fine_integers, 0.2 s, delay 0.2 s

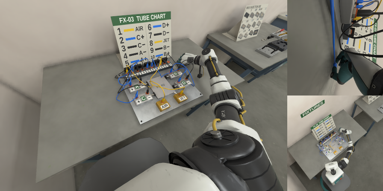R 580 -653 3, 67 -41 -61, 53 85 1, 3, tips 17 33 107, 18 59 109, 6 43 74, -10 40 66, -22 39 59. Base. Head -27 48. Camera 141 -40 487, 46 -30 -83, -45 -89 7
58031,-65252,344,6159,21604,-2944,273,1718,3327,10681,1829,5874,10865,630,4328,7415,-994,4032,6618,-2156,3885,5931,0,0,0,-4686,8381

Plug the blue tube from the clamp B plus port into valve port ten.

57961,-65426,1025,6161,21647,-2967,29,1929,4831,9750,2119,4382,9835,630,4328,7115,-994,4032,6317,-2056,3885,5731,-2,-10,-3,-4686,8382
